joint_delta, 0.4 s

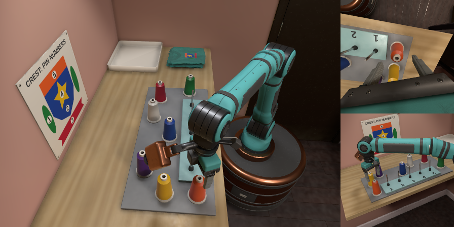R joints -34 16 69 0 94 35, 684 428 157, 0 0 -100, 0 100 0, 78. Camera 900 783 787, -23 -69 -69, -95 31 0

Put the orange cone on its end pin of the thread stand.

R501495556500449499500
